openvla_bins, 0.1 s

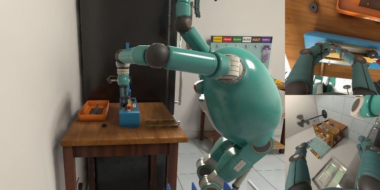R 392 -538 1329, 55 61 57, -74 67 -1, 126, tips 0 -75 146, 12 74 147, -12 74 147. L -99 39 1122, -1 98 21, -20 -21 96, 14, tips 0 16 145, 12 -15 147, -12 -15 146. Base. Camera 381, 1 -98 -21

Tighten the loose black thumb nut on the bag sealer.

128 128 128 128 128 128 255 128 128 128 128 128 128 128 128 128 128 128 128 128 173 137 0 128 128 128 128 128 128 128 128 128 128 128 128
